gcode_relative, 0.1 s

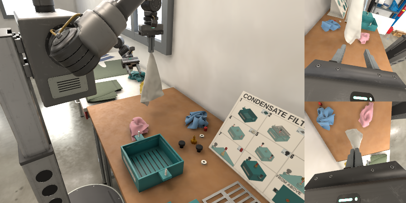R 480 -2 1211, -1 0 -100, -99 17 1, 2. L 498 212 1022, -16 -89 -42, -98 18 0, 56. Base. Camera -50 -816 1454, 48 73 -48, 83 -55 0

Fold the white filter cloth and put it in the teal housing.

T1 G91 G1 X0.0 Y0.0 Z0.0 A0.0 B0.0 C0.0 S4.8
